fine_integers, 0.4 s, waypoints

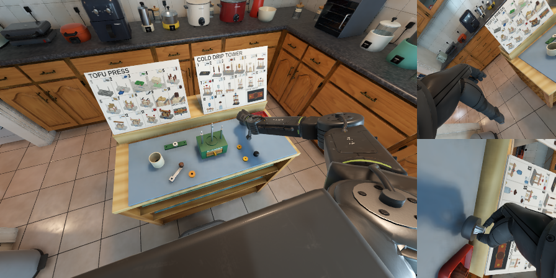R 619 -398 855, 46 -61 -64, 80 59 0, 7, tips 16 26 104, 14 52 106, 5 38 53, -9 35 47, -18 35 43. L 326 488 1186, 0 0 -100, -100 0 0, 81, tips 13 10 103, 18 -89 104, 3 -89 105, -11 -90 102, -24 -88 86. Base. Head -17 54. Camera 123 -21 1465, 55 -17 -81, -29 -96 0
61880,-39799,85467,10446,20712,-4835,662,1557,2570,10421,1367,5215,10579,543,3769,5292,-863,3505,4715,-1799,3477,4258,32585,48766,118626,22194,-22201,-19,8060,1261,1033,10331,1775,-8900,10427,335,-8950,10526,-1056,-9012,10209,-2368,-8785,8576,0,0,0,-2987,9491

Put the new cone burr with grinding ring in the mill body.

61891,-39756,88889,10066,20872,-4667,0,1535,4714,9615,1707,2859,9565,542,3773,5286,-882,3525,4691,-1733,3387,4314,32562,48780,118624,22192,-22199,-4,8060,1261,1033,10331,1775,-8901,10427,335,-8950,10526,-1056,-9012,10209,-2368,-8785,8576,9,1,4,-2985,9491
